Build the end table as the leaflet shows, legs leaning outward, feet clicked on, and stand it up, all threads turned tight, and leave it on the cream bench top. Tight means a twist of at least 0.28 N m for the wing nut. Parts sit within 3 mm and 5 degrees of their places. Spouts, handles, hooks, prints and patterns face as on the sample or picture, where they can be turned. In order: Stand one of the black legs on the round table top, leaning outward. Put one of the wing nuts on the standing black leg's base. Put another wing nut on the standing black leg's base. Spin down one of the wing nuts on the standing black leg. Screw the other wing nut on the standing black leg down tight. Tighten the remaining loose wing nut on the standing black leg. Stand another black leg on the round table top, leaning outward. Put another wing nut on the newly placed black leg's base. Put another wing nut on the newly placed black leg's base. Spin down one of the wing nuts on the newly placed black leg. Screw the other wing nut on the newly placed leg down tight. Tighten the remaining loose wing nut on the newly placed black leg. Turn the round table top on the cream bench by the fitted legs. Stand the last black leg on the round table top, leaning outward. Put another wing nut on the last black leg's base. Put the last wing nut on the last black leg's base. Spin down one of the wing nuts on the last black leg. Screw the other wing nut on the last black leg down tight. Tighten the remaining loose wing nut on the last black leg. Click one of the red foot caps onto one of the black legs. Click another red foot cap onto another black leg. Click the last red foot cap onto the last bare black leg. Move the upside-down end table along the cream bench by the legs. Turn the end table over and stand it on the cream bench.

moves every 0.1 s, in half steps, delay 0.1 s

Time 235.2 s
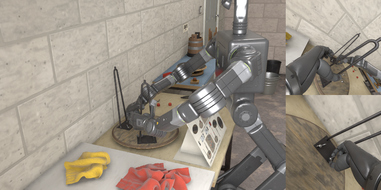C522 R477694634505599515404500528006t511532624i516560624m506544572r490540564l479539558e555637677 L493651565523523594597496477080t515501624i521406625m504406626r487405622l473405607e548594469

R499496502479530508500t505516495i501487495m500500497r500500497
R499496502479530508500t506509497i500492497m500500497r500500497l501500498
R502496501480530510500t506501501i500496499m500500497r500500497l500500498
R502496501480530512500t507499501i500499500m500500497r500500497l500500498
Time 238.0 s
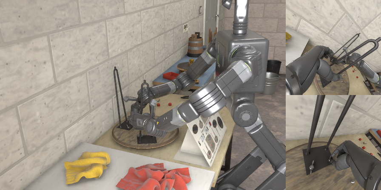C522 R478694637487599496469500595000t509538622i516563625m506544574r490541566l479539559e556645662 L494651565523523594597496477080t515501624i521406625m504406626r487405622l473405607e548594469

Rt512487504
R497496490t513486504 L498498499
R499476490501498502500t514486503 L486490487
R500454494500494508500t515485503e498492521 L475482476
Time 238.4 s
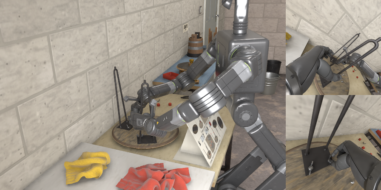C522 R479693637487599496469500595003t512536623i516563625m506544574r490541566l479539559e556645662 L493650564523523594597496477080t515501624i521406625m504406626r487405622l473405607e548593469

R500432516504482522500t514484503 L466474466
R503422543508472535500t514487502 L465474464
R512428573511466541500t496503500 L477480477
R513430579510462545500t491508499
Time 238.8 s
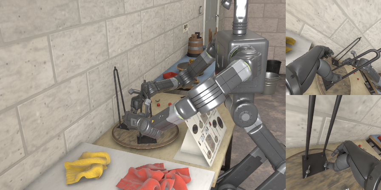C522 R478678645466594496453486587015t521524626i516563625m506544574r490541566l479539559e562643677 L486646558523523594597496477080t515501624i521406625m504406626r487405622l473405607e547589469

R514440573509464541500t492508499
R511454555507472533500t496505499
R505472532505484519500
R501488512
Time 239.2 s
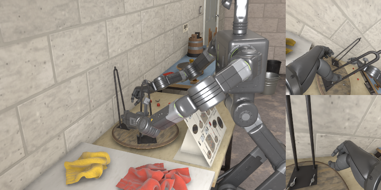C522 R479670655449586494444473578008t515530625i516563625m506544574r490541566l479539559e574638694 L486646558523523594597496477080t515501624i521406625m504406626r487405622l473405607e547589470

R501496502501498502500
Re497494505
hold
hold
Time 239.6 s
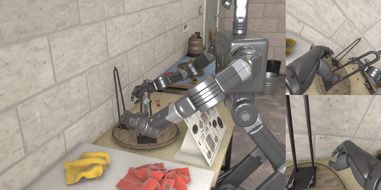C522 R479670655449586493443473578008t515530624i516563625m506544574r490541566l479539559e574637695 L486646558523523594597496477080t515501624i521406625m504406626r487405622l473405607e547589470

hold
hold
L496494501501498502500
L486486504501494502500
L475474509499488504500
